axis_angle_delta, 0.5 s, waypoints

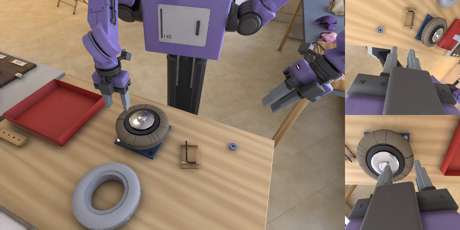R 484 -145 189, 0 0 -100, 0 -100 0, 50. L 469 310 278, 4 -51 -86, 5 -86 51, 25. Base. Camera 898 123 637, -67 -13 -73, -22 98 2

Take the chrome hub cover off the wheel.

right position: -2.6 6.4 -3.1; rotation: 0.92 0.04 0.39 0.2
left position: -3.8 4.7 -2.1; rotation: -0.99 -0.03 0.11 14.5
base: 0.0 0.0 -0.1
